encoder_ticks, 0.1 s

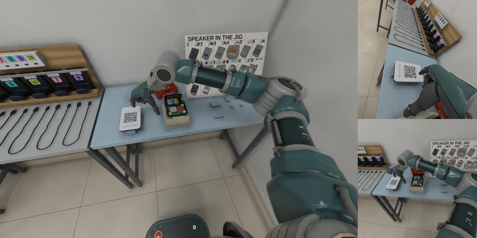R joints 84 33 -79 102 80 -62 10, 535 51 101, 0 0 -100, 51 86 0, 69, tips 17 -10 124, 16 105 124, 6 44 74, -10 40 65, -22 39 60. Torso joints 580. Base. Camera 129 -16 496, 63 -11 -77, -18 -98 0
3003,2420,1145,3207,2958,1348,2165,69,17,-10,124,16,105,124,6,44,74,-10,40,65,-22,39,60,580,0,0,2048

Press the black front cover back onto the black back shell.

2997,2366,1157,3132,3035,1344,2011,72,15,-12,123,16,106,123,6,44,74,-10,40,65,-21,39,59,580,0,0,2048
